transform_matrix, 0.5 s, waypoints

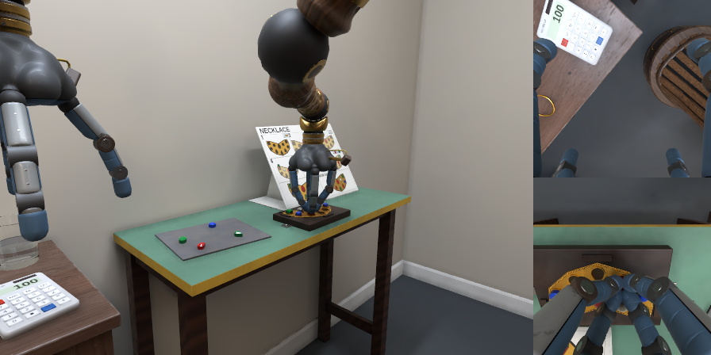R 651 -457 51, 0 0 -100, 64 77 0, 4, tips 0 -11 181, 13 1 182, -1 12 181, -12 1 181. L 471 219 222, 0 0 -100, 0 -100 0, 195, tips 0 110 179, 110 0 179, 0 -110 179, -110 0 179. Camera -4 240 323, 76 -62 -20, -63 -78 0
right matrix: -0.766 0.643 0.002 0.651 0.643 0.766 -0.002 -0.457 -0.003 0.000 -1.000 0.051; gripper: 0.004; thumb: 0.000 -0.011 0.181; index: 0.013 0.001 0.182; middle: -0.001 0.012 0.181; ring: -0.012 0.001 0.181
left matrix: 1.000 0.000 -0.004 0.471 0.000 -1.000 0.000 0.219 -0.004 0.000 -1.000 0.222; gripper: 0.195; thumb: 0.000 0.110 0.179; index: 0.110 0.000 0.179; middle: 0.000 -0.110 0.179; ring: -0.110 0.000 0.179

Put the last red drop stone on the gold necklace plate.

right matrix: -0.309 0.951 0.003 0.667 0.951 0.309 -0.006 -0.309 -0.007 0.001 -1.000 0.066; gripper: 0.022; thumb: 0.000 -0.021 0.179; index: 0.021 0.001 0.179; middle: 0.000 0.021 0.179; ring: -0.022 0.000 0.179
left matrix: 1.000 0.000 -0.003 0.469 0.000 -1.000 -0.001 0.220 -0.003 0.001 -1.000 0.222
